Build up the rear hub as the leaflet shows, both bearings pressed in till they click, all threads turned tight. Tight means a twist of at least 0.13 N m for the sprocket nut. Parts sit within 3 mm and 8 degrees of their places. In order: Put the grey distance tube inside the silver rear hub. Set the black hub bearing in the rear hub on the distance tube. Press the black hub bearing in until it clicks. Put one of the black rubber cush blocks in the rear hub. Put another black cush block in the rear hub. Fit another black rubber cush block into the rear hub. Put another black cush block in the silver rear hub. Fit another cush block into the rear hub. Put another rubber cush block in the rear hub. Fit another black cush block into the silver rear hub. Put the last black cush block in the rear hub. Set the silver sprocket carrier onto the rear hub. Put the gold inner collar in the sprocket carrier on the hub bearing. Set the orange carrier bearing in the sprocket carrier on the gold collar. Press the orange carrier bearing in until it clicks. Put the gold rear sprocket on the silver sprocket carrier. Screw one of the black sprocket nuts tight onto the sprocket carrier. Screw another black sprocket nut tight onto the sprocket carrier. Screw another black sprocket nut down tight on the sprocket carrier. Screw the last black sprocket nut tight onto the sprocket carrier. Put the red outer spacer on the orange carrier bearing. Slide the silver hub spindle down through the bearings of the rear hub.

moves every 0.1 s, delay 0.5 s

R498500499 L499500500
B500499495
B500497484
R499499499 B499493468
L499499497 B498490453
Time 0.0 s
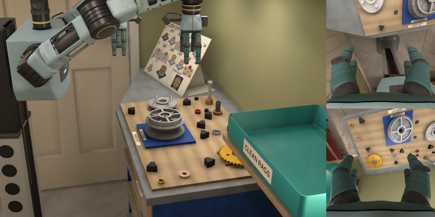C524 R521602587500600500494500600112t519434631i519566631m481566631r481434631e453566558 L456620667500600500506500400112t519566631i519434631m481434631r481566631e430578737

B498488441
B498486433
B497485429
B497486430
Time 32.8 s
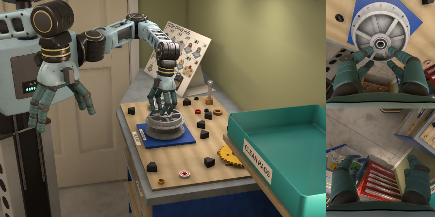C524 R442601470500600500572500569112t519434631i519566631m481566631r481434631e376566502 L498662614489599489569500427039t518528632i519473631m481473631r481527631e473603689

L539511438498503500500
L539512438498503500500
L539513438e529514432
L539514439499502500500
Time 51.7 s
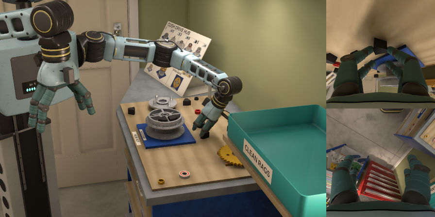C524 R442601470500600500572500569112t519434631i519566631m481566631r481434631e375566502 L536683613460588525446500416026t518521631i519478631m481481630r481519630e500619648

hold
hold
L499492500
L498483500
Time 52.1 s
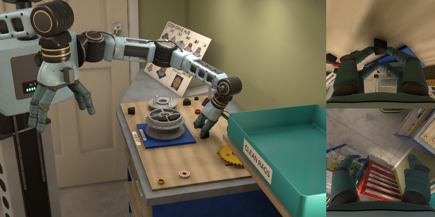C524 R442601470500600500572500569112t519434631i519566631m481566631r481434631e375566502 L536683614460588525446500416023t518519630i519479630m481493627r481507626e500619648

L497466500500499499500
L493452501500497499500
L481445504500487500500
L468446509500476500500
L453453513500465501500
L444460515500457501500
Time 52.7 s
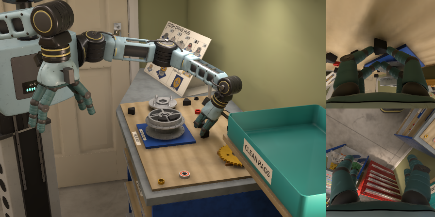C524 R443602470500600500572500569112t519434631i519566631m481566631r481434631e375566502 L536681614460588525446500416023t518519630i519479631m481493627r481507627e500618649

L438466517500452501500
L435469517500450502500
L434472517500449502500e443481563
L436475515499450502500e436481556
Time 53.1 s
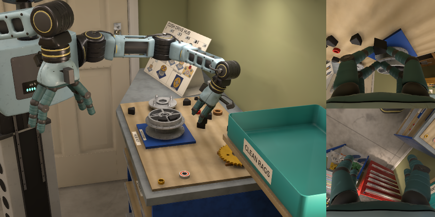C524 R442602470500600500572500569112t519434631i519566631m481566631r481434631e375566502 L530665615458589519459500409023t518519630i519479631m481493627r481507627e497612660

L442484513499455502500e435486548
L451496511499462503500
L467509508499474503500
L482518504t500491497i500517494
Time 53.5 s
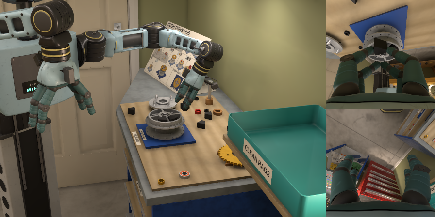C524 R442601470500600500572500569112t519434631i519566631m481566631r481434631e375566502 L512655619455589497507500400023t518519630i519479631m481493627r481507627e483606681

L492520502
L497518500
L498513500500499500500
hold
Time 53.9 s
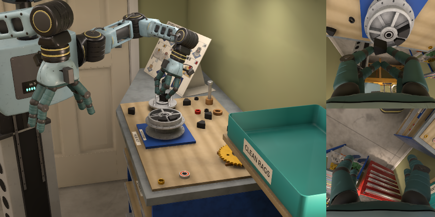C524 R442601470500600500572500569112t519434631i519566631m481566631r481434631e376566502 L496650623461589476551500414023t518519630i519479631m481493627r481507627e464602694

hold
hold
hold
L499500500
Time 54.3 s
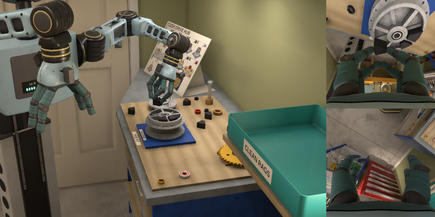C524 R443602470500600500572500569112t519434631i519566631m481566631r481434631e376566502 L493656624462588472558500419023t518519630i519479631m481493627r481507627e462601695

hold
hold
L498504500
L499508499500499500500
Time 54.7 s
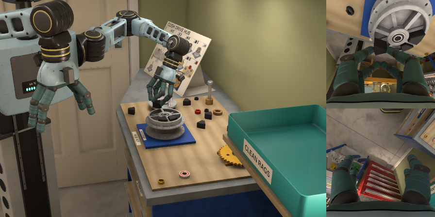C524 R442602470500600500572500569112t519434631i519566631m481566631r481434631e376566502 L493658624462588472559500419023t518519630i519479631m481493627r481507627e462601695

L499511499
L499512500
L499511501500502499500
L499510501500504499500
L499507501
hold
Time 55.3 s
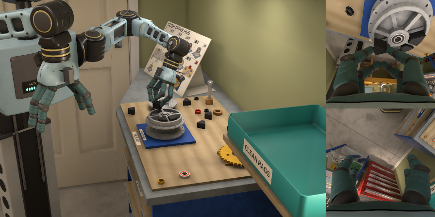C524 R442601470500600500572500569112t519434631i519566631m481566631r481434631e376566502 L493659624462588472559500419023t518519630i519479631m481493627r481507627e462601695

hold
hold
L499499500
hold
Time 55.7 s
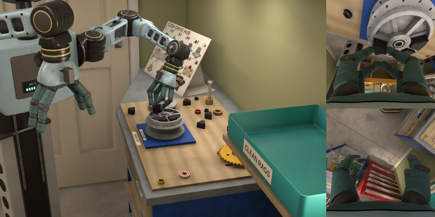C524 R442601470500600500572500569112t519434631i519566631m481566631r481434631e376566502 L493663624462588473557500418023t518519630i519479631m481493627r481507627e463601694

Lt500494498i500514495
L499498500t500498500i500505499m500501500r500499500
L499497500t500501500i500499500m500499500r500501500
L499493500t500503500i500497500m500497500r500503500
L500489500t500504500i500495500m500494501r500506501
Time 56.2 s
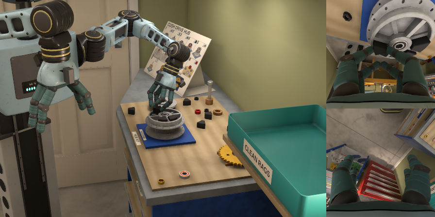C524 R442601470500600500572500569112t519434631i519566631m481566631r481434631e376566502 L493664624461588473556500417023t518519630i519479631m481493627r481507627e463601694

L507481500501499499500t500518500i500483500m500477503r500523503
L517477500502497498500t500518500i500482500m500473504r500527504
L535483499503494497500t500513500i500488500m500476503r500523503
L551495499504492496500r500514501e527507486
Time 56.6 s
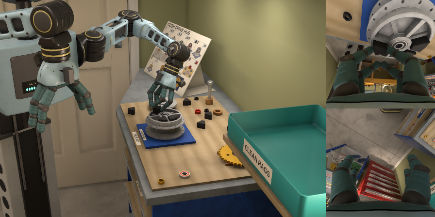C524 R442601470500600500572500569112t519434631i519566631m481566631r481434631e376566502 L493663624461588473556500417027t518521631i519478631m481492627r481508627e463601694

L563506499504490494500m500493500r500507500e533509481
L568512499505489493500r500504500e536511477
L570514499505488493500m500498500
L570515499506488493500
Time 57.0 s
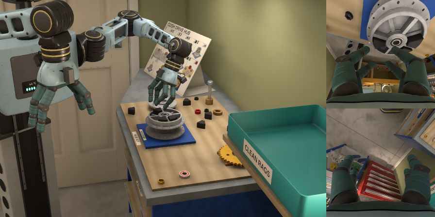C524 R442601470500600500572500569112t519434631i519566631m481566631r481434631e376566502 L498657624464589474558500419060t518538631i519462631m481469631r481531631e465601693

L570516499506488493500
L570516498506488493500
L571517498507488493500
L570517498507488493500
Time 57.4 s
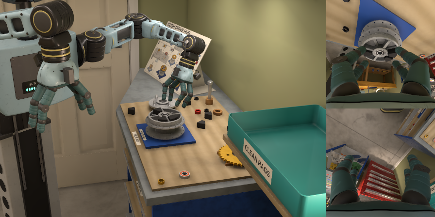C524 R443602470500600500572500569112t519434631i519566631m481566631r481434631e376566502 L516659624470592474566500425061t518539631i519461631m481462631r481538631e476604687

L567517499507489494500
L560518499506490494500
L545521499505493495500
L528523500504495496500
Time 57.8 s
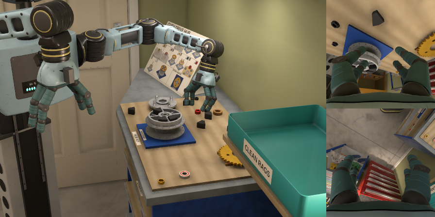C524 R442601470500600500572500569112t519434631i519566631m481566631r481434631e375566502 L538664623478595477575501433061t518539631i519461631m481462631r481538631e487608676

L514523501
L505520501
L501514501
hold
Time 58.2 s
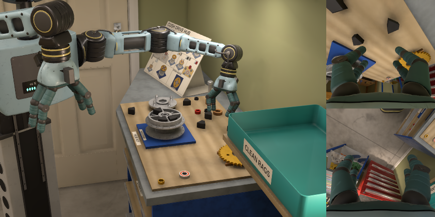C524 R442602470500600500572500569112t519434631i519566631m481566631r481434631e375566502 L559670623485597480582501442061t518539631i519461631m481462631r481538631e497612660

L499503500
hold
hold
hold
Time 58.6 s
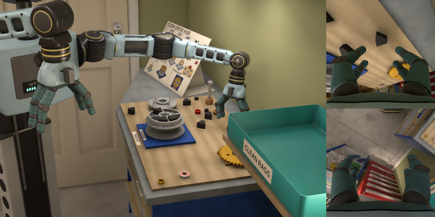C524 R442601470500600500572500569112t519434631i519566631m481566631r481434631e375566502 L565677623488598483583500445061t518539631i519461631m481462631r481538631e498615656

hold
hold
L498498500
hold
